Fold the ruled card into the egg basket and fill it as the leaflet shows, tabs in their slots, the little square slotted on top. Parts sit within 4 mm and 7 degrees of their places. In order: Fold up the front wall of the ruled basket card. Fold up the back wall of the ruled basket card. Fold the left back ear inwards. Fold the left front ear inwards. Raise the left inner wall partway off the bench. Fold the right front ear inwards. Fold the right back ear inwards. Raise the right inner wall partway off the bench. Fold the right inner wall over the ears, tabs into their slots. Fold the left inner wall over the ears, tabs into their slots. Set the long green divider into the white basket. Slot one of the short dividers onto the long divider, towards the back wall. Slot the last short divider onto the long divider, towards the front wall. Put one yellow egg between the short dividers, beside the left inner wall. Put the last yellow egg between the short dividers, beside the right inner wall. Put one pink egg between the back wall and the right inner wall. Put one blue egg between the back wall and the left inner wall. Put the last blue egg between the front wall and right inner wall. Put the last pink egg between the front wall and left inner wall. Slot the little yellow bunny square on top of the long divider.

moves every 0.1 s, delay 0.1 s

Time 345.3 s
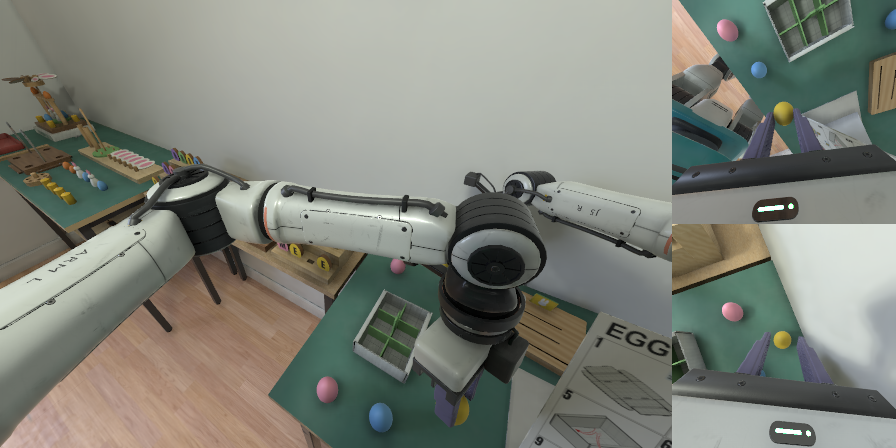C540 R575625371482593533588500548050e602543278 L539600282513598485576500565035e458545311

L486498547500493500500e475496505
L486500547500492500500e477497504
Re500498500 L486501548500492500500e481501502
L486503548500492500500e483503501
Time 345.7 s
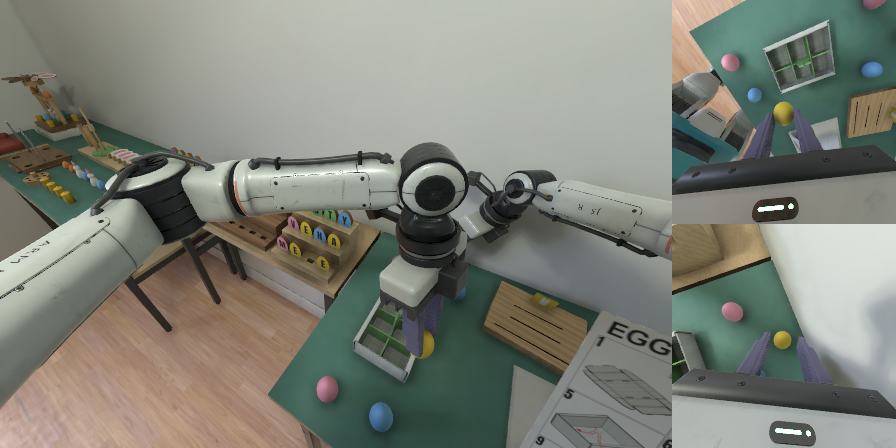C540 R575624371482593533588500548050e602542278 L533599303515598486568500573035e448544312

L486511545501492500500e487503501
L487521541501493500500
L491531532500493500500
L494538522500493500500
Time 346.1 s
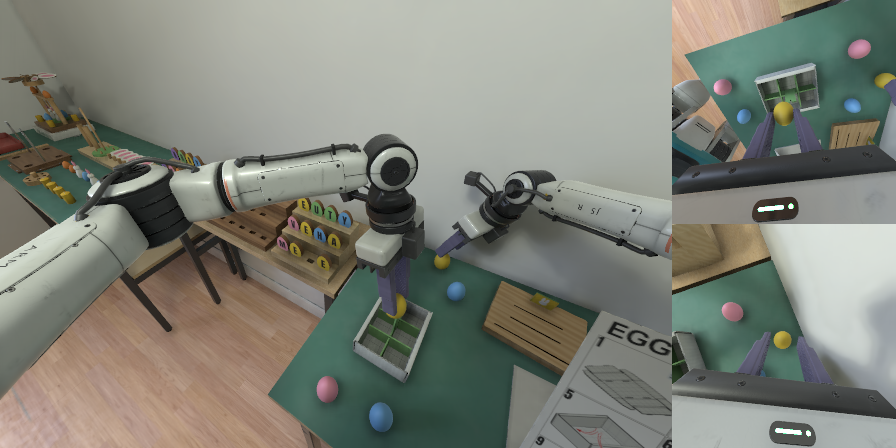C540 R575624371482593533588500548050e602542278 L528608320517598487559500580035e443548312

L497535511501494500500
L499526504501496500500
L500513500500498500500
L500504500500499500500
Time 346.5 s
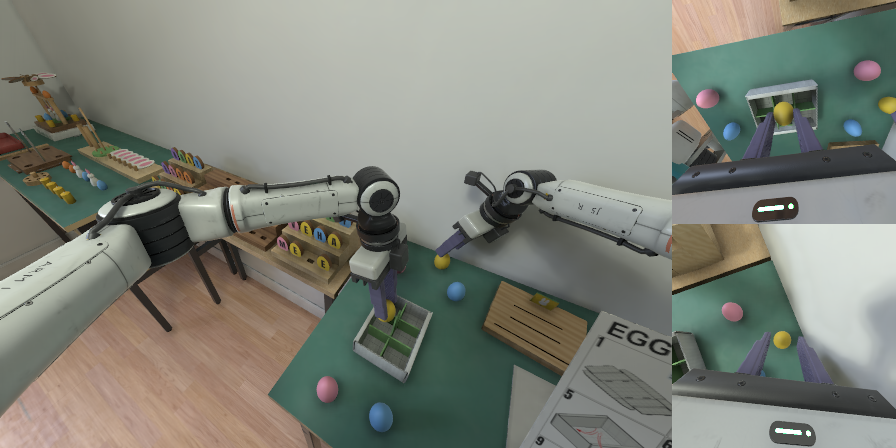C540 R575624371482593533588500548050e602542278 L527619323517598488554500584035e442554311

hold
hold
R500512500 L500514499
R499523500500499501500 L500528499
R499523500 L501528499500499500500
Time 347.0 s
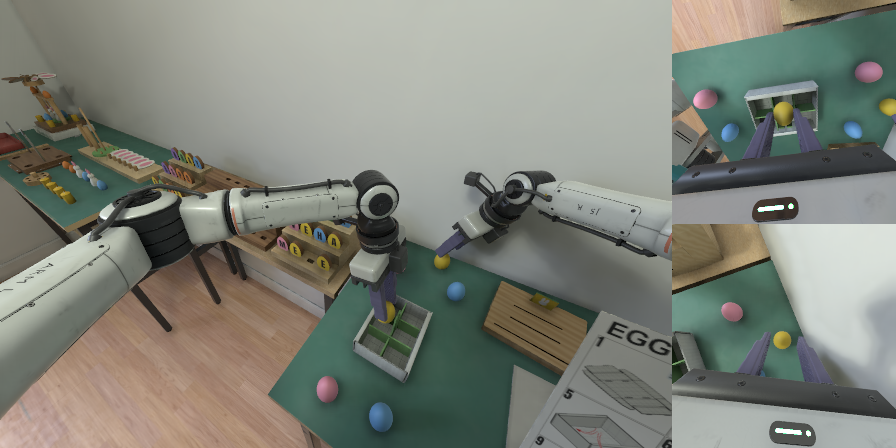C540 R575626371482593533588500548050e602543278 L527622323518598489554500584035e442555311

R499515500 L501518500e500505498
R499506500 L500508500
R500502500
hold
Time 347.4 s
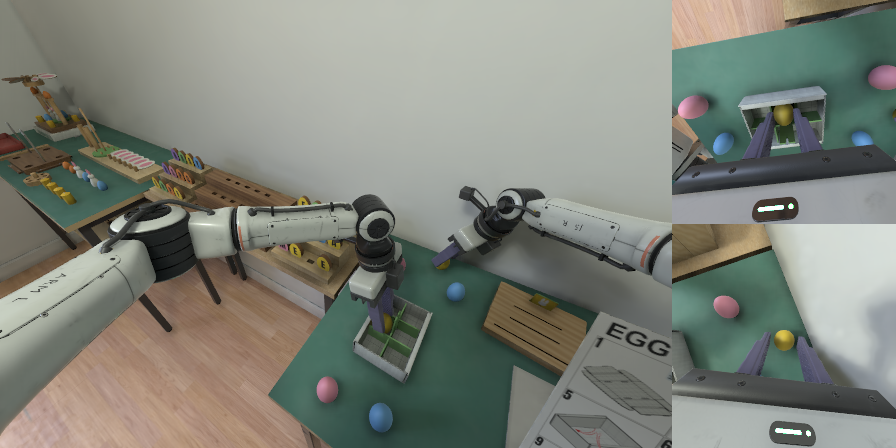C540 R575634371481593533587501549050e600548279 L527631323518598489553500585035e443559310

R500500500500500500497 L500500500500500500507
R500499500500500500496
hold
R501500500500500500497
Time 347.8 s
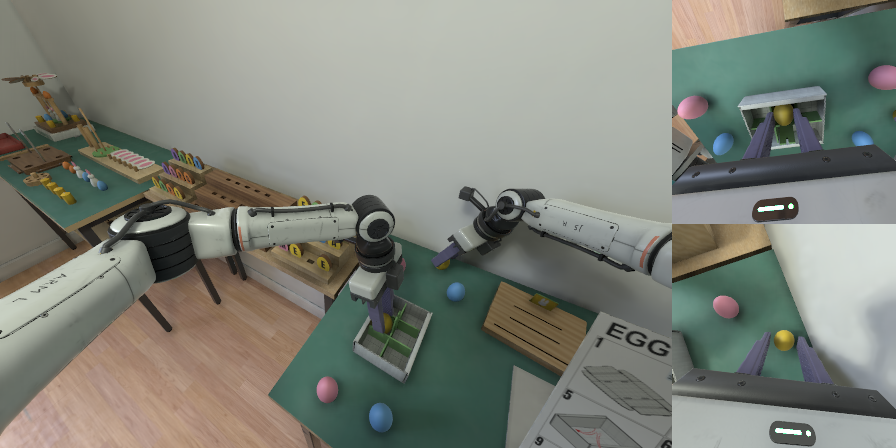C540 R575634371481593533587501549046e600548279 L527631323518598489553500585035e443559310

hold
R500500500500500500497
hold
R500500500500500500497
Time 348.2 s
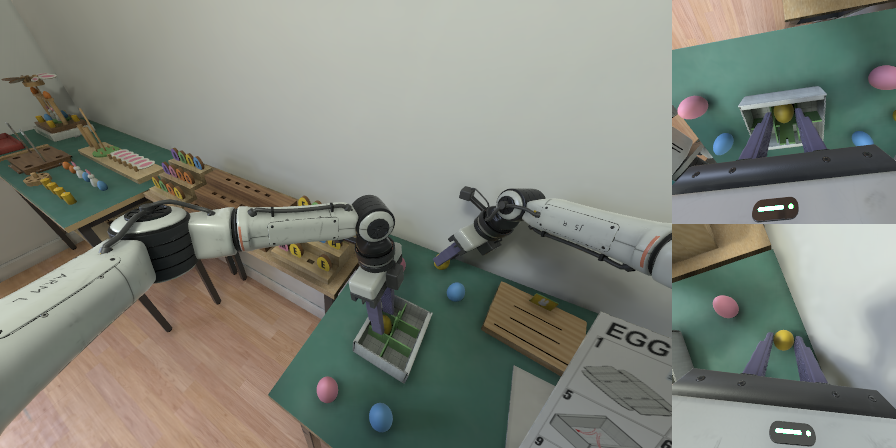C540 R575634371481593533587501549040e600548279 L527631323518598489553500585042e443559310

hold
R500500500500500500497
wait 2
R500498500 L500498500501500500508
R499487499500499500500 L500488499
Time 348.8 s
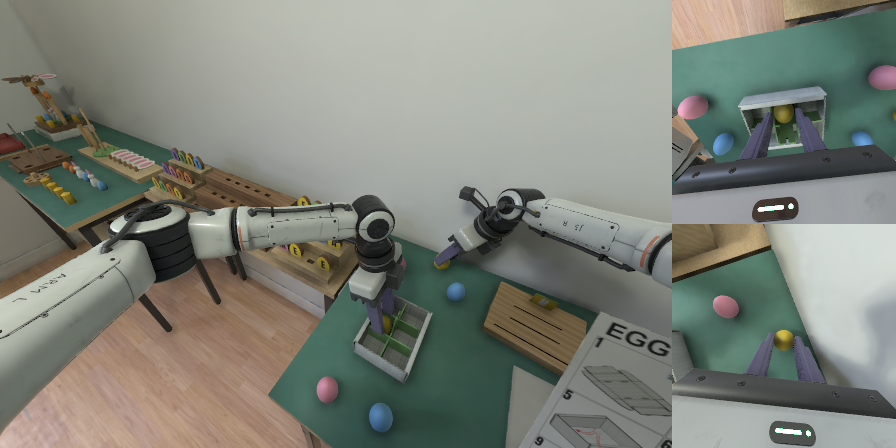C540 R575634371481593533587500549036e600548279 L527631323518598489553500585042e443559310

R498475497500498500500 L500476498
R491469488500494500500 L499466491501500502500
R484471477500491499500 L497464482502500504500
R478482467499490499500 L496473470502500505500
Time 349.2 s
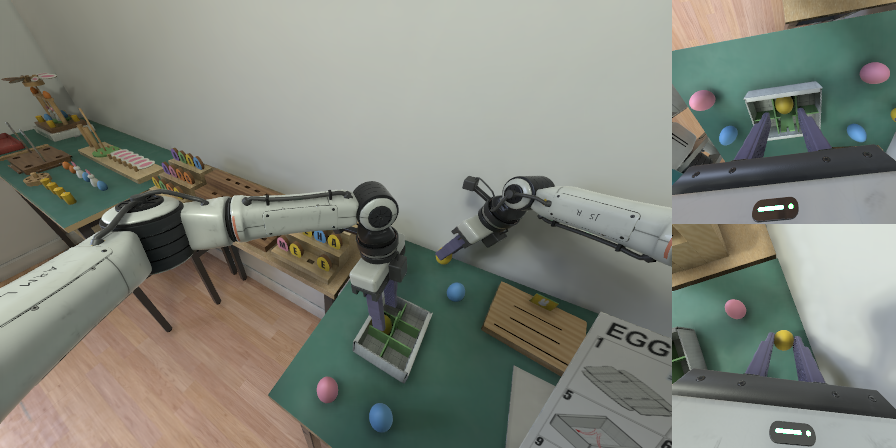C540 R572623368480593532584500554036e606540275 L527620320516598491553499585050e442552312

R474493461499490500500 L494485460502500505500
R472499459499490500500e516488486 L493494455502500504500e502493501
R472500459499490500500e513489487 L493498454502499504500
R472500459499490501500e510492490 L493501454502499504500
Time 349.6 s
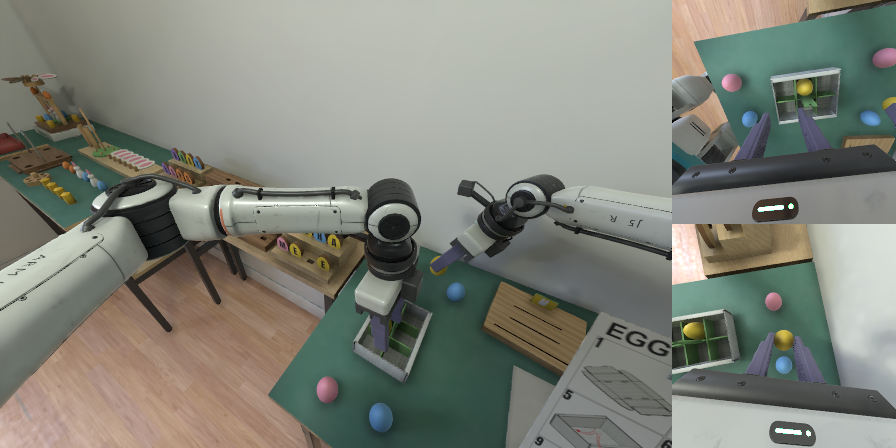C540 R561620351476593528575499566036e613534269 L524614303510599495553499585050e443549312

R472501460499490501500 L493504455502500505500
R472500460500490501500 L494513460502500505500
R472500459500490501500 L495524466502500504500
R472500459500490500500 L497525480501500503500
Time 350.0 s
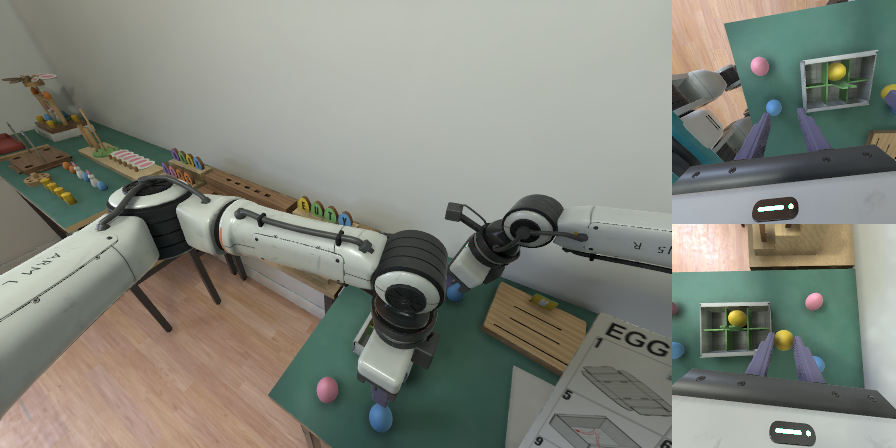C540 R549620333472593524565500576036e617532265 L521618285503600499552499585050e449552311

R473500461500490500500 L499521492500500502500
R479500469500492501500 L500512498500500501500
R486500479500494501500e500496499 L500504500
R492500489e500497500
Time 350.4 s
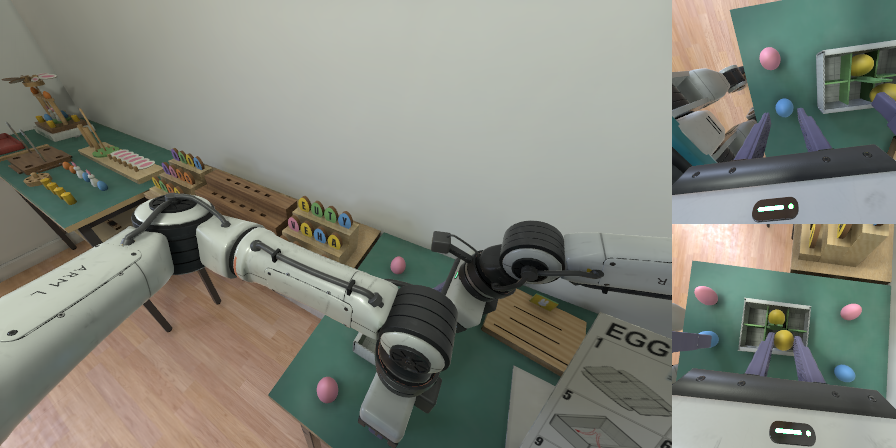C540 R539620318468592521554499584036e618531264 L521625281500600500552500585050e451555311

Re499500501
R500500500499500500500
hold
hold
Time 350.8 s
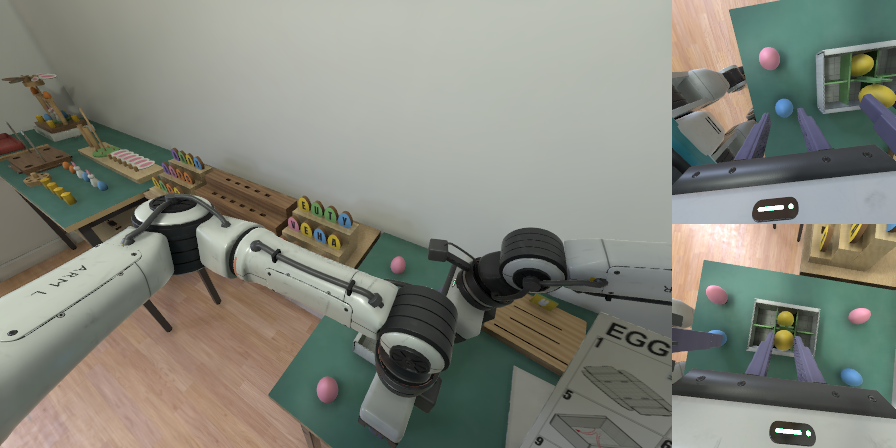C540 R538620316468593520553500585036e618531264 L521625281500600500552500585050e451555311

R499514500
R499527501
R500527501
R500517501500501500500
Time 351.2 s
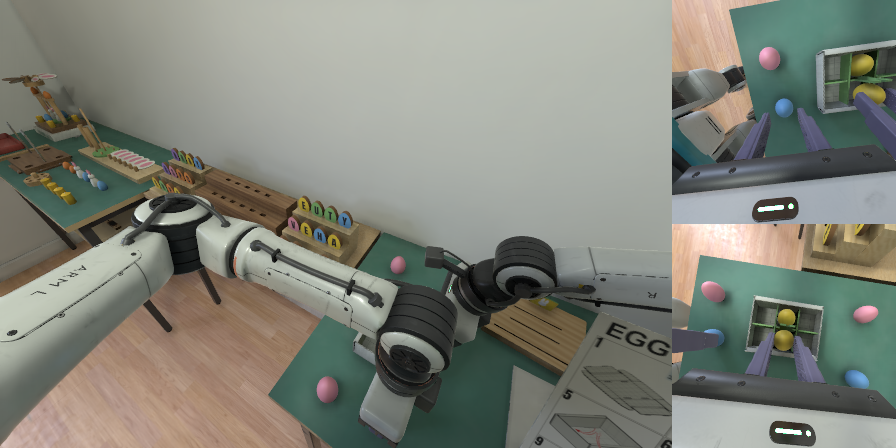C540 R537627317468593520553500585036e616535266 L521625281500600500552500585050e451555311

R500508499
R500502500500500500507
hold
hold
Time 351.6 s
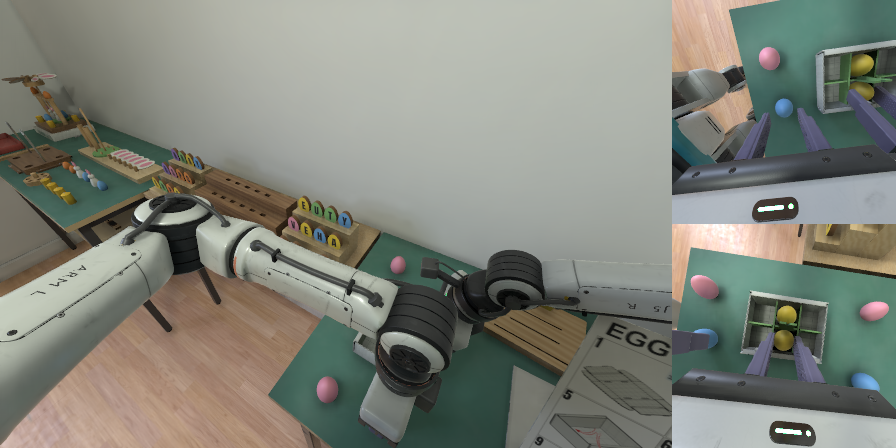C540 R537631317468593520553500585036e616536266 L521625281501600500552500585050e451555311

R500500500
R500498500500501500508
R500489500499502499500
R500477502498505499500
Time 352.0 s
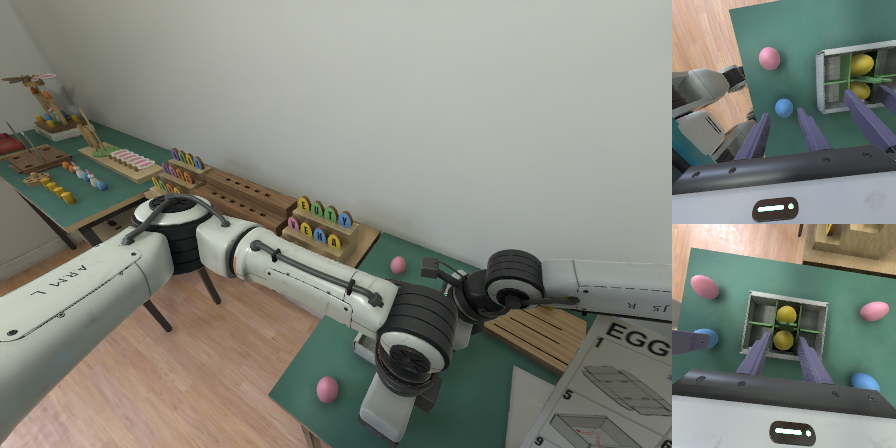C540 R537630317468593520554500584051e616535266 L521625281501600500552500585050e451555311

R501468509497511499500e496479502
R502465518495517498500
R504473530495519498500
R505485539495519498500
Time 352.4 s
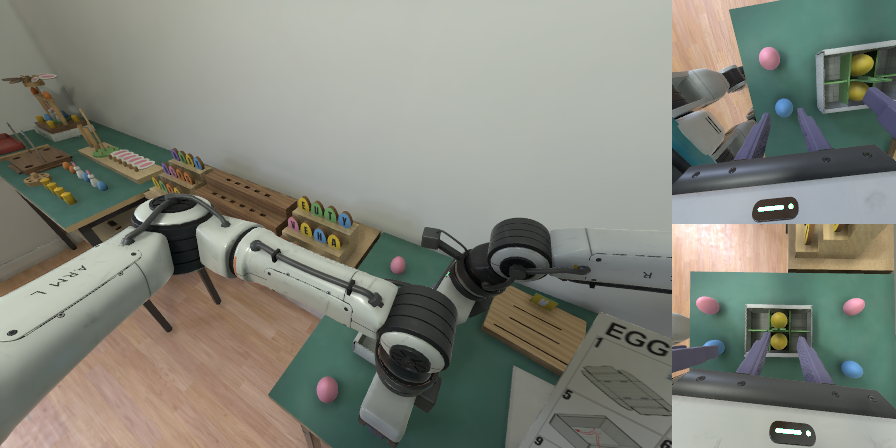C540 R538616322474595520569503572051e613528269 L521625281500600500552500585050e451555311

R505494544496520497500
R505498545496520497500
R506500545497520498500
R506501545498520498500
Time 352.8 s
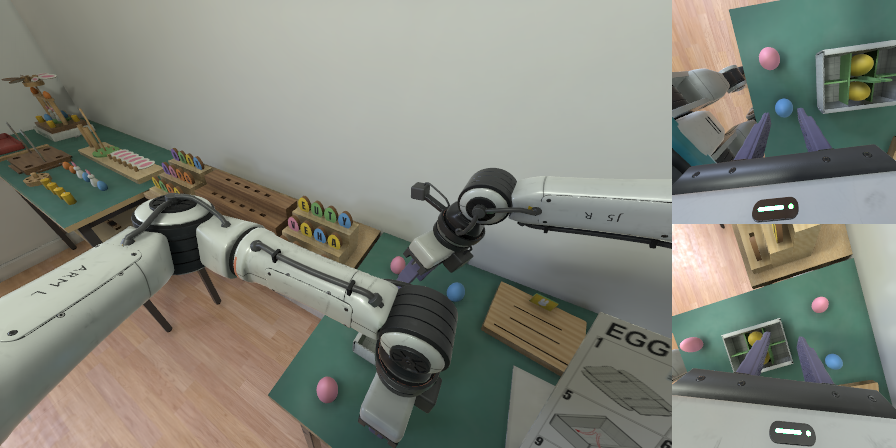C540 R540614341484597520588505548051e601528278 L521625281500600500552500585050e451555311

R506501545499520497500
R505503544499520497500
R505513539500521498500
R505524532500520498500
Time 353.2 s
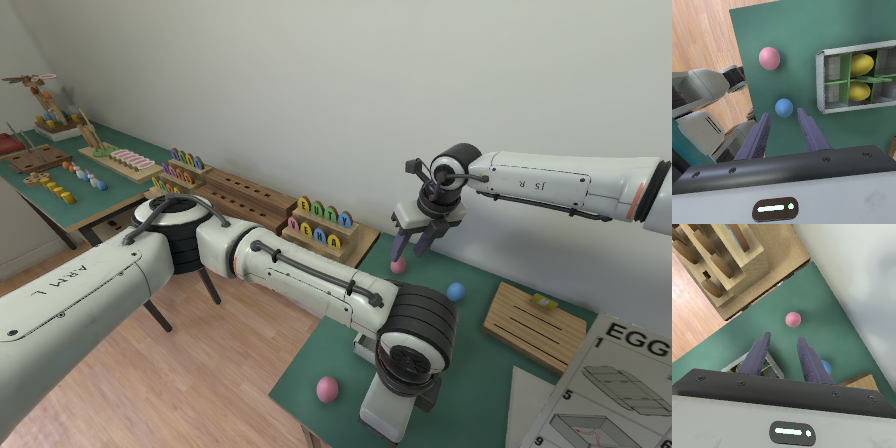C540 R542615360493598520598503519051e585533286 L521625281500600500552500585050e451555311

R504526520500516497500
R501521508501511498500
R501512502
R501505501501501499500
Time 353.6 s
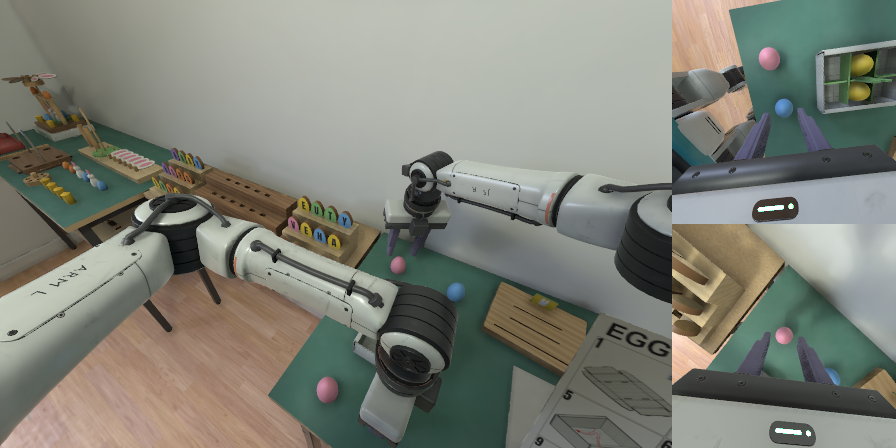C540 R543625367500598520600501498051e577539289 L521625281501600500552500585050e451555310

hold
hold
R500511500
R501522500
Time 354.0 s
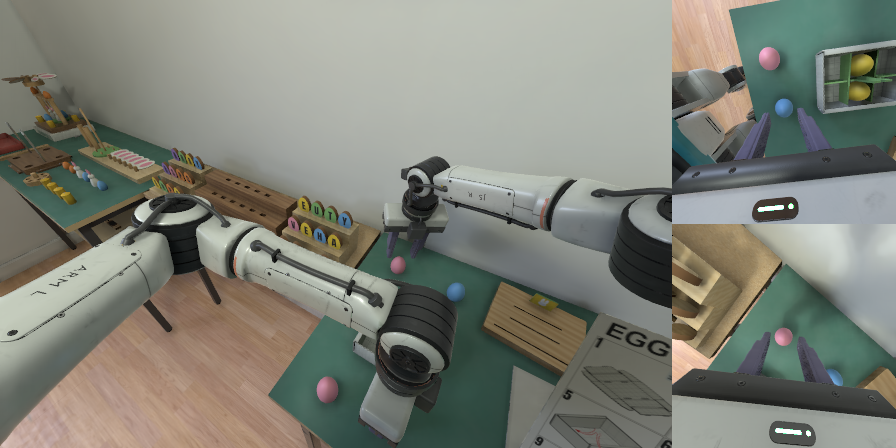C540 R543625368501598521600500498051e576540289 L521625281501600500552500585050e451555311

R500522500
R500514501501500500500
R500507500
hold
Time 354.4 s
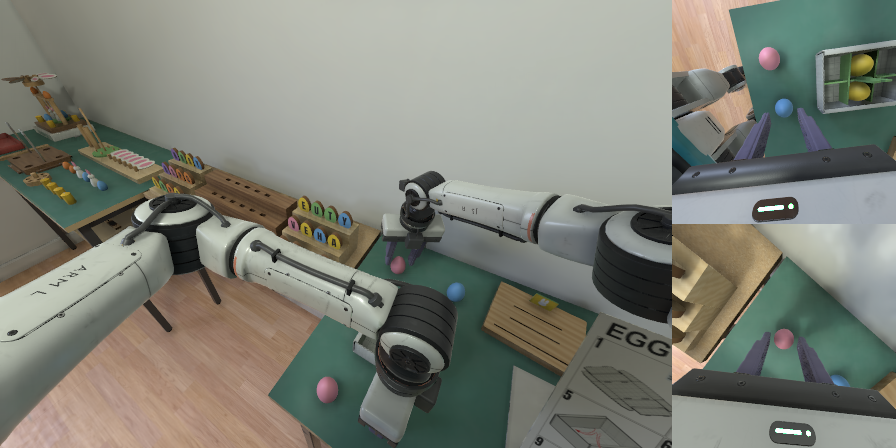C540 R543634367500598521600500498051e575544289 L521625281501600500552500585050e451555311

hold
R500500500500500500497
R500500500500500500496
hold
hold
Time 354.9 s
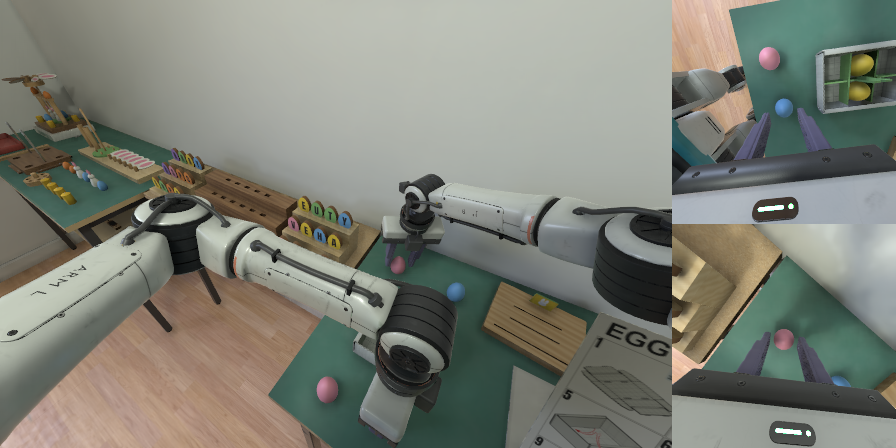C540 R543634367500598521600500498047e575544289 L521625281501600500552500585050e451555311

R500500500500500500497
hold
R500500500500500500497
hold
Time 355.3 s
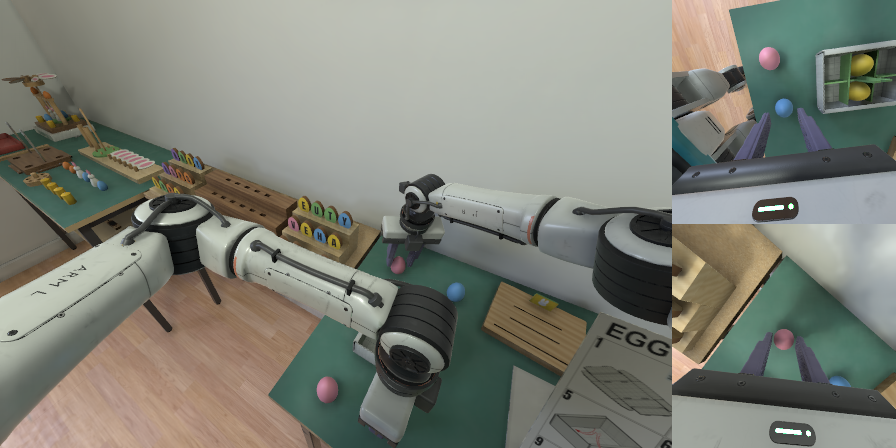C540 R543634367500598521600500498041e575544289 L521625281501600500552500585050e451555311

R500500500500500500497
hold
R500500500500500500497
hold
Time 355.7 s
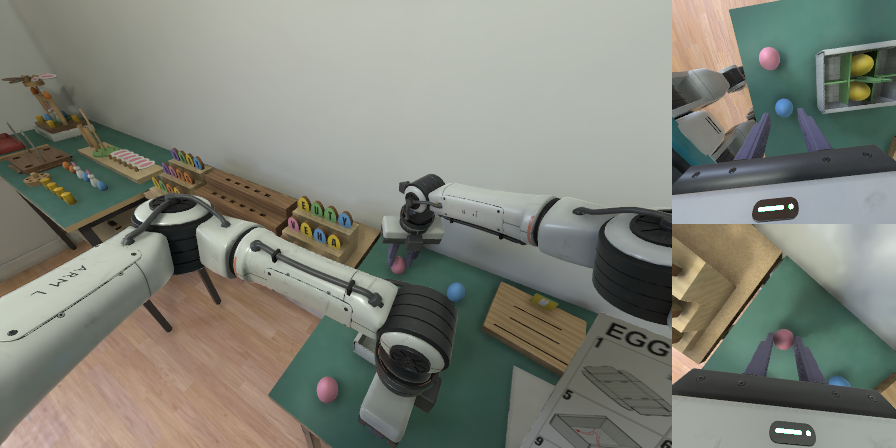C540 R543634367501598521600500498036e575544289 L521625281501600500552500585050e451555311

R500500500500500500497
hold
R500498500
R500489499500502500500
R500477497500504500500
R500470488499509500500e512472498 Le501500500
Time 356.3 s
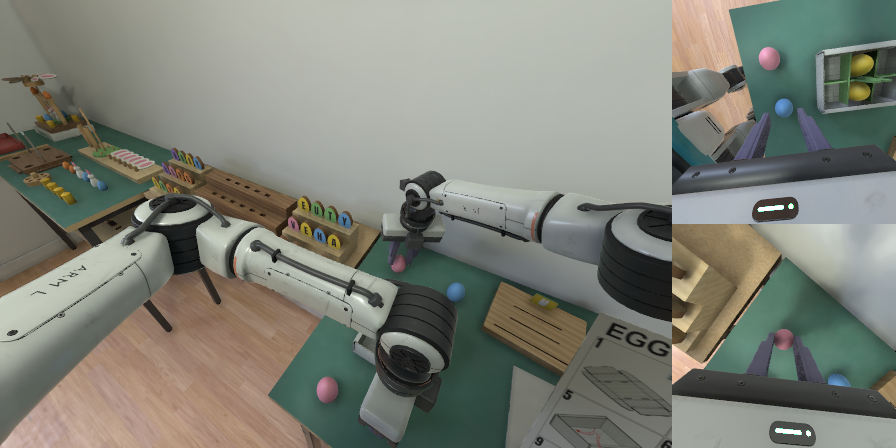C540 R543629367501598521600500495035e576541289 L521625281501600500552500585050e451555310

R500470477499513500500
R501480465499515500500
R501492458499515501500
R501499455499515500500
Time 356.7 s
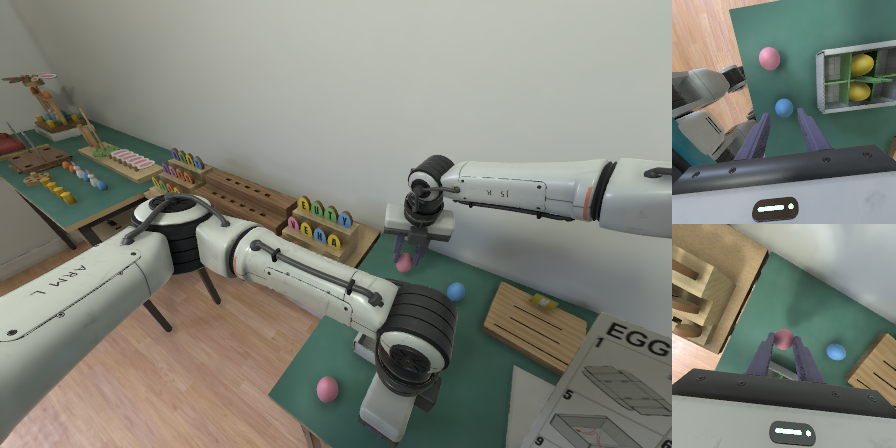C540 R544620353505598520597500474035e586528286 L521625281501600500552500585050e451555311

R501500454500515500500
R501500454500516500500
R501500456499515500500
R500500465499512500500e506488494
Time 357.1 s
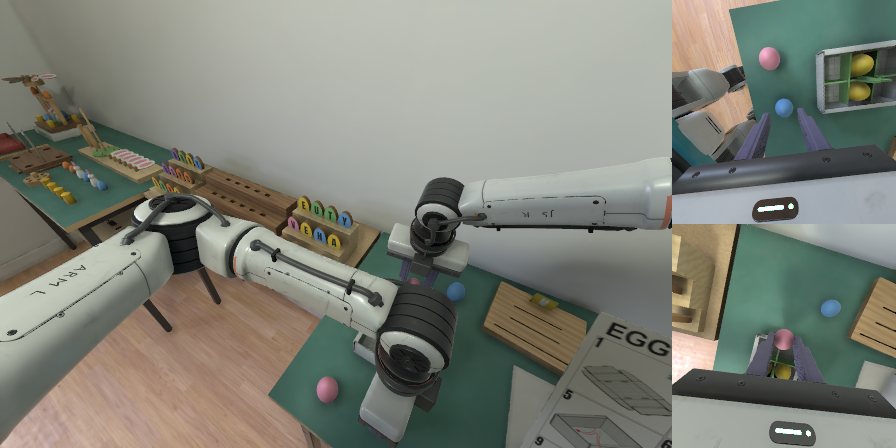C540 R544620334509598519588501453035e593521281 L521625281501600500552500585050e451555311

R500500476500508500500e503491496
R500501488499504500500e500496499
hold
hold
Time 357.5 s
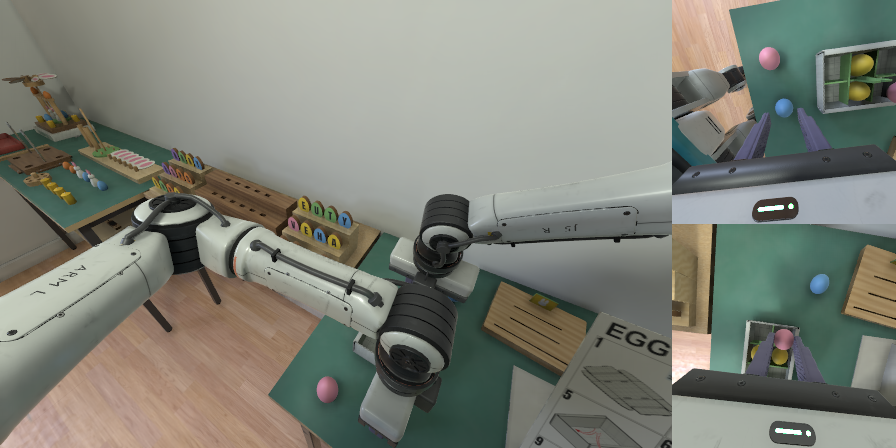C540 R544620327511598518584500446035e593518280 L521625281501600500552500585050e451555311

hold
hold
hold
R499512500 L500512500
R499523499 L500523500
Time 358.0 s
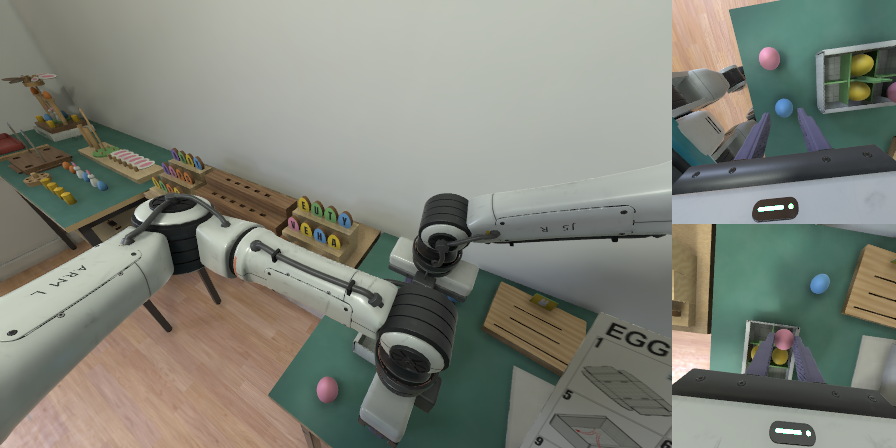C540 R544622327511598518585500447035e593520281 L521627281501600500552499585050e451556310

R499523500 L499522500500500501500
R500515500 L500514501
R500508500 L500507500
hold
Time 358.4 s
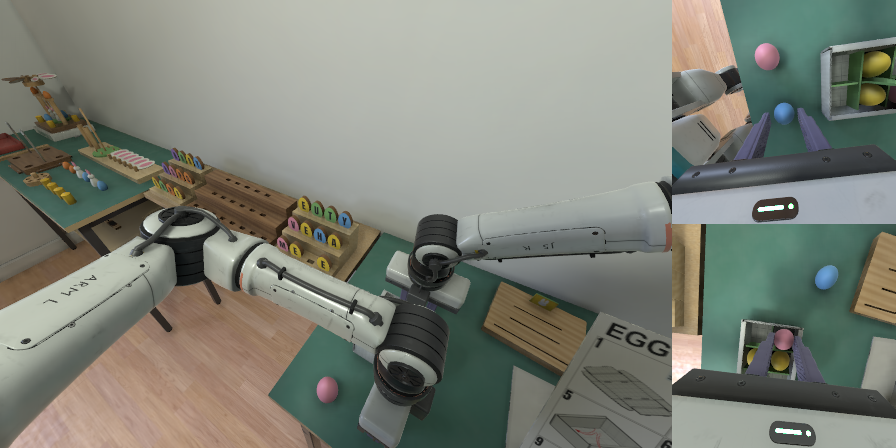C540 R544629327511598517585500447035e592524282 L521634281500600500552500585050e452559309

R500500500
R500500499500501500507 L500500500500500500497
hold
hold
L500500500500500500497
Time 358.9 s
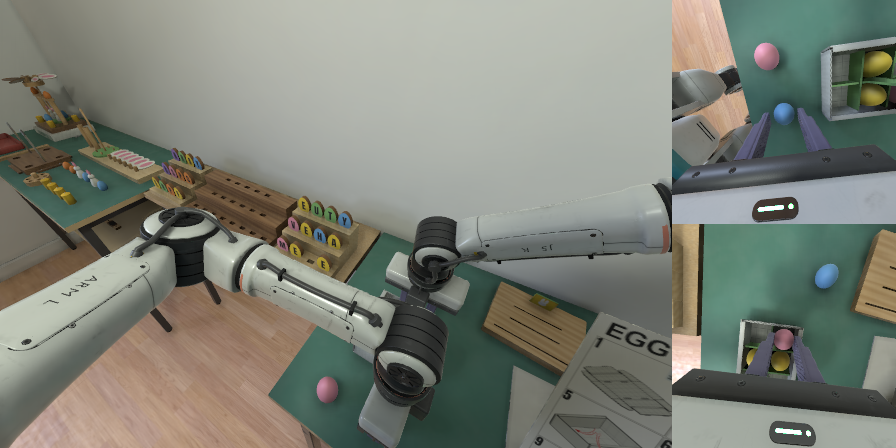C540 R544630327511598517584500446035e592524282 L521634281500600500552500585047e452559309

hold
L500500500500500500497
hold
L500500500500500500497
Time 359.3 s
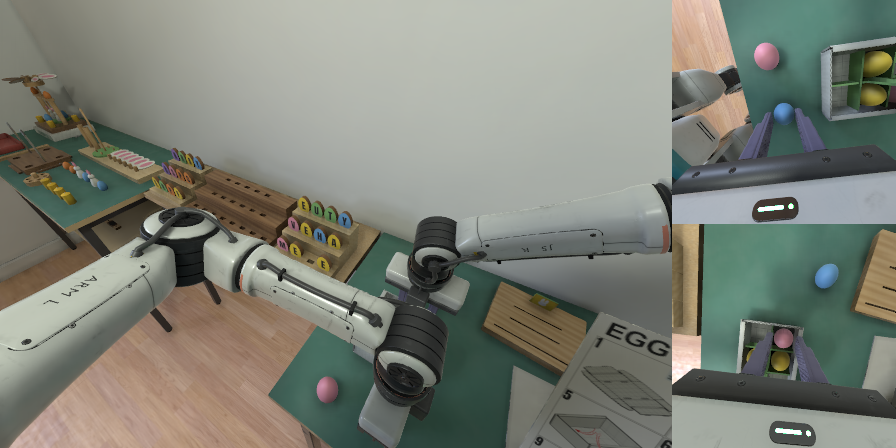C540 R544629327511598517584500446042e592524282 L521634281500600500552500585042e452559309

hold
L500500500500500500497
hold
L500500500500500500497
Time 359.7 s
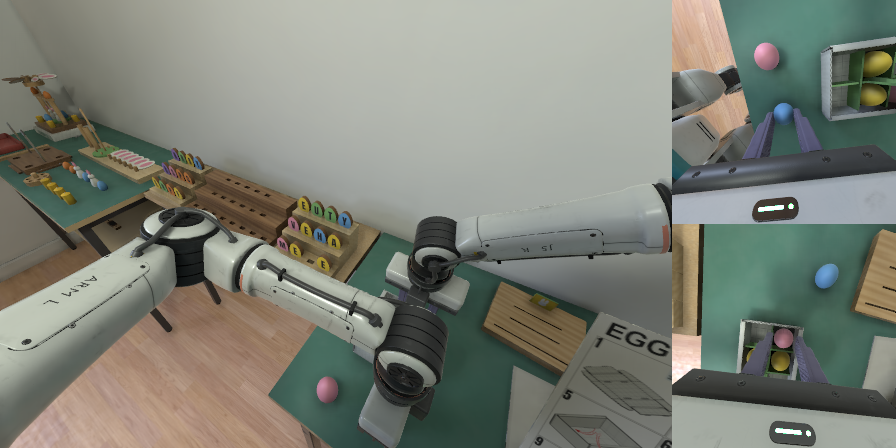C540 R544629327511598517584500446042e592524282 L521634281500600500552500585036e452559309

hold
hold
R500497501500500500508 L500498500
R501487501 L500487501
